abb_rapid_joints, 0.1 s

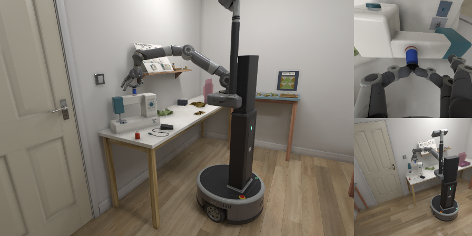R joints -25 50 28 52 -65 80 -45, 736 416 351, 42 -4 -91, 26 96 7, 9, tips 0 -18 158, 30 95 176, 0 14 161, -30 94 176. Torso joints 772. Base. Camera -646 1466 533, 63 -73 -27, -77 -64 -3
MoveAbsJ [-24.6,49.9,28.4,52.3,-65.4,80.3,-44.5], vmax, fine, tool0;
g_MoveTo 9.0;
Set_thumb [0.0,-18.3,158.0];
Set_index [30.3,94.5,176.1];
Set_middle [0.0,14.0,160.5];
Set_ring [-30.3,94.3,176.4];
Set_torso [772.1];
Set_base [0.0,0.0,0.0];

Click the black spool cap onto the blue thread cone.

MoveAbsJ [-24.3,50.3,29.1,52.6,-66.0,80.0,-44.0], vmax, fine, tool0;
g_MoveTo 0.0;
Set_thumb [0.0,-13.3,155.9];
Set_index [30.3,94.7,176.0];
Set_middle [0.0,7.8,158.1];
Set_ring [-30.3,94.0,176.3];
